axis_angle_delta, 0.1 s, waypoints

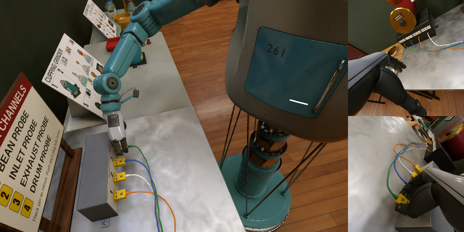R 467 -340 54, 6 -4 -100, 59 81 1, 19, tips 16 28 124, 22 61 126, 5 63 125. L 428 221 245, 0 0 -100, -100 0 0, 96, tips 15 12 123, 21 -106 124, 4 -106 125. Base. Camera 595 96 600, -46 -53 -72, -69 72 -9

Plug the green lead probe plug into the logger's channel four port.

right position: 1.2 -0.9 0.0; rotation: -0.10 0.00 1.00 4.0; gripper: 0.5; thumb: 0.2 3.0 -1.2; index: -0.2 -2.0 -0.8; middle: -0.1 -0.9 -0.4
left position: 0.1 0.0 0.0
base: 0.0 0.0 0.0
